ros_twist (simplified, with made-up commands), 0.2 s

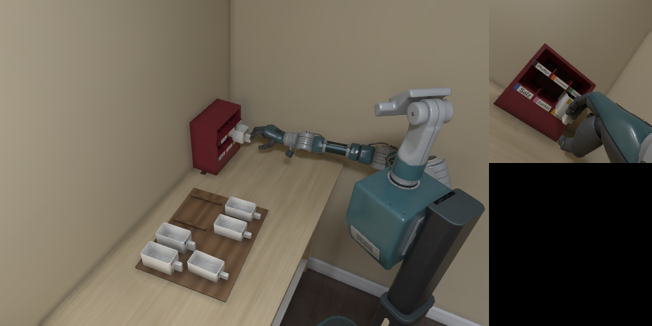R 747 -26 105, 61 37 -70, 60 36 71, 40, tips 15 19 124, 24 75 125, 6 73 125, -10 40 66, -22 39 59. Base. Camera -317 742 1050, 65 -43 -63, -54 -84 2

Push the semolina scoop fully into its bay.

twist: {linear: {x: 0.079, y: 0.047, z: -0.001}, angular: {x: 0.00, y: 0.00, z: 0.00}}
gripper: {position: 0.041}
thumb: {thumb_x: 0.000, thumb_y: 0.000, thumb_z: 0.000}
index: {index_x: 0.000, index_y: 0.000, index_z: 0.000}
middle: {middle_x: 0.000, middle_y: 0.000, middle_z: 0.000}
ring: {ring_x: 0.000, ring_y: 0.000, ring_z: 0.000}
little: {little_x: 0.000, little_y: 0.000, little_z: 0.000}
cmd_vel: {linear: {x: 0.000, y: 0.000}, angular: {z: 0.00}}
